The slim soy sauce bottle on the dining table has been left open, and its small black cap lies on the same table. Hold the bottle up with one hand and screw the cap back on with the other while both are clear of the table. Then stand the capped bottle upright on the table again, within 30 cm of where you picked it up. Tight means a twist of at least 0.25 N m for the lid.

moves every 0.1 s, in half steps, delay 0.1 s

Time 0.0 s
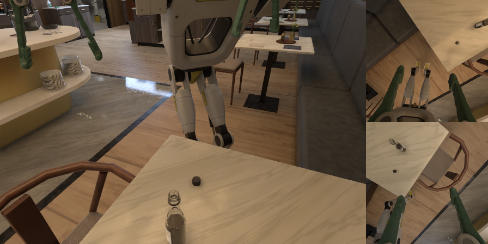C533 R436534364500600500406500465124e410440432 L554533421500600500406500465124e614437463

hold
R495502503498498498500 L503504493498492500500
R489506506495496497500 L509512486495478503500
R478514511488494492500 L517522472489456506500
R468526515483490487500 L524532458486432511500
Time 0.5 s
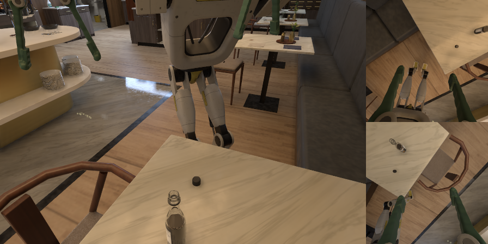C533 R434535364502600497407501463124e408441433 L556535418499600497411498455124e616438462

R468534513478486484500 L527538451485422515500
R481536506478486484500 L525536454485424517500
R494536499478488484500 L522534457488430519500
R501538494479488486500e441572541 L522534457490430522500
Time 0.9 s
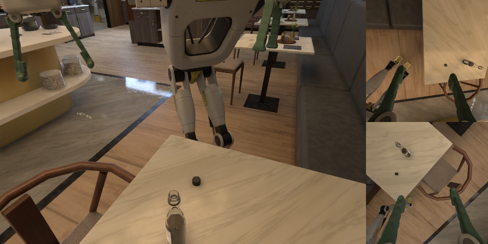C533 R429543366516597480412505453124e385459447 L561543407492598483455481413124e630449457

R514546487476486485500e455562538 L525538452490420529500
R526550478476484483500e468550531 L528542449491408537500
R537550474478486482500e475550518 L526546450495406544500
R541546471479488486460 L524544448498408547480
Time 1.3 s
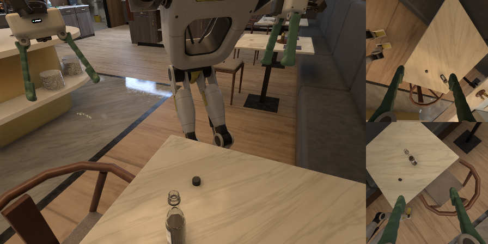C533 R434554362531589467418507443124e377471453 L567552397482594470522474406124e643463455

R542542469481490488460 L520544449501410553500e564580505
R544540468483490487460 L517544454506412556500
R546538468485490489460 L516542458511414561500
R546536468486492491462 L514540458514418565500
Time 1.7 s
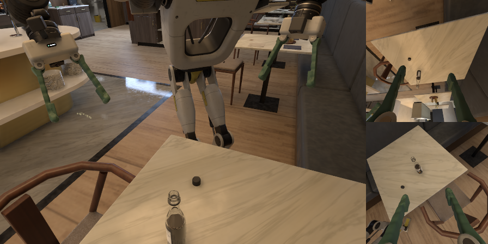C533 R444562356541582459424506436088e375482450 L570561387469585458581500442104e657481457

R548534467486494491500 L514540460518422566500
R548532467486494491500 L510538461523424569500e547598529
R548532467488494492500 L507538464527428572500e539598531
R548532467488494492500 L503538467530432573500e534600534
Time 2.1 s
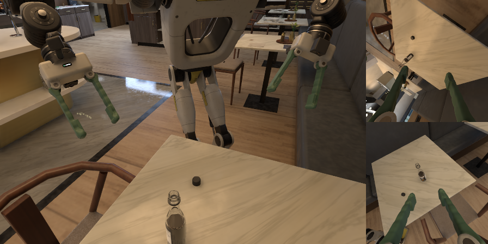C533 R454569348548575454427505431064e375494445 L573570378455574450586550498104e666502462

R550534467490494492500 L502538471534436575500
R550530465488494492500 L500532471538440576500
R550530467488494492500 L499536474545446576500
R548528467491494494500 L495536477549450578500
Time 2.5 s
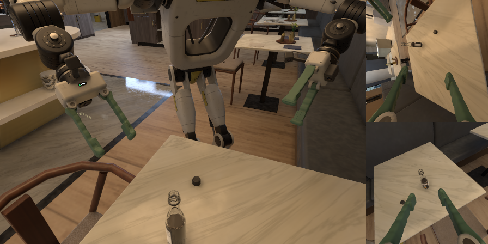C533 R465576341555568451431503428064e378510439 L573578372441561447538579549104e670523468

R550528467491496494500 L494534479553454577500
R550528467491496494500 L492532481557458576500e484576520
R550528467491496494500 L490532482561462575500e477568515
R550526467492494493500 L487530484562466573500
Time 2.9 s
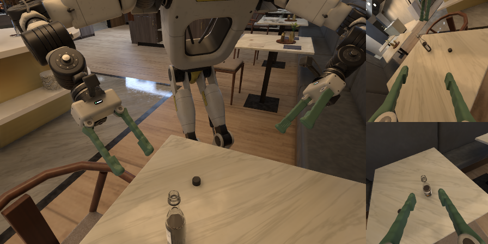C533 R474582335559563449434502425064e382521434 L572584368429548448483559579104e668536472

R545524470493496495500 L487528488560474563500
R538520476493498495500 L488524492552482552500
R525514484495498497500 L493514495536488535500
R514508491 L494508499521494520500
